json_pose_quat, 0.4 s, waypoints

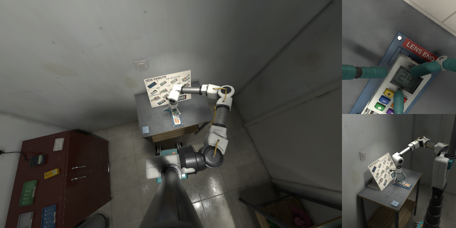R 477 -90 15, 1 0 -100, 14 -99 0, 36, tips 0 -25 167, 22 12 167, -21 11 167. Base. Camera 50 -15 1068, 36 -5 -93, -14 -99 0
{"arm": {"position": [0.477, -0.090, 0.015], "rotation": [0.001, -0.997, -0.071, -0.006], "gripper": 0.036, "thumb": [0.000, -0.025, 0.167], "index": [0.022, 0.012, 0.167], "middle": [-0.021, 0.011, 0.167]}, "base": [0.000, 0.000, 0.000]}

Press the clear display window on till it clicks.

{"arm": {"position": [0.477, -0.090, 0.029], "gripper": 0.045, "thumb": [0.000, -0.029, 0.167], "index": [0.025, 0.014, 0.167], "middle": [-0.025, 0.015, 0.167]}}
